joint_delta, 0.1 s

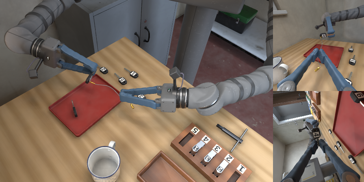R joints 58 50 -50 59 -76 113 -34, 584 -283 1027, -7 97 -24, -3 -25 -97, 6. L joints 54 15 -59 74 -74 42 -97, 633 -155 1002, 18 -97 -14, -93 -13 -34, 0. Camera 1046 7 1586, -59 -18 -78, -32 95 3

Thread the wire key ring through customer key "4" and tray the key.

R500500500500500500500494 L502495498497498497504501
